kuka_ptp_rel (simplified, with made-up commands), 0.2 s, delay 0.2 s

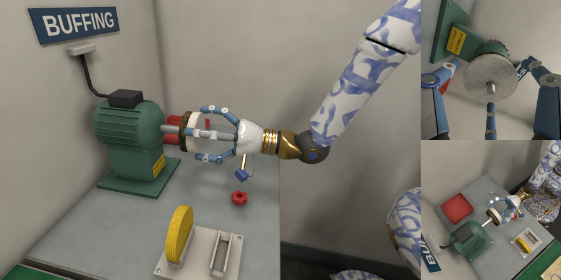R joints 0 37 0 124 0 -71 0, 684 1 160, 100 0 0, 0 0 100, 119, tips 0 -68 147, 59 34 147, -58 34 147. Torso joints 449. Base. Camera 539 464 427, 21 -83 -51, -97 -25 0

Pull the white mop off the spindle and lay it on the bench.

GRIP(103.4)
SET_index({index_x -3.7, index_y -1.7, index_z -0.1})
SET_middle({middle_x 4.2, middle_y -3.3, middle_z -0.1})
